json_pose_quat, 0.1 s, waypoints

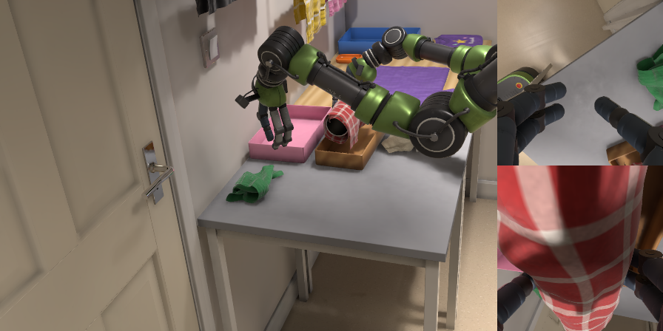R 714 -312 124, 23 43 -87, -96 -3 -27, 67, tips 0 -42 145, 12 44 147, -12 42 147. L 713 177 257, -1 0 -100, 82 -57 -1, 27, tips 0 23 145, 12 -22 147, -12 -22 147. Base. Camera 129 1275 849, 46 -76 -47, -88 -46 -11
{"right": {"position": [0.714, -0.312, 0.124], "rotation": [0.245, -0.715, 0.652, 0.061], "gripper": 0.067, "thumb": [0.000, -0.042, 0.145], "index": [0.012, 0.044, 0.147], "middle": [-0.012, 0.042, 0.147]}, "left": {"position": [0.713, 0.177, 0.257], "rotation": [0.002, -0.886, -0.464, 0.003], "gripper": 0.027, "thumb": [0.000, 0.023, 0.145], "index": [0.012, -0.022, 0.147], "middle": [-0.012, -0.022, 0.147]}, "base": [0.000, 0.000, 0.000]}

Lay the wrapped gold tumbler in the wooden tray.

{"right": {"position": [0.714, -0.312, 0.125], "rotation": [0.246, -0.716, 0.651, 0.059], "gripper": 0.053, "thumb": [0.000, -0.017, 0.140], "index": [0.012, 0.022, 0.143], "middle": [-0.012, 0.020, 0.144]}, "left": {"position": [0.713, 0.178, 0.257], "rotation": [-0.001, -0.889, -0.457, 0.005], "gripper": 0.028, "thumb": [0.000, 0.024, 0.145], "index": [0.012, -0.022, 0.146]}}
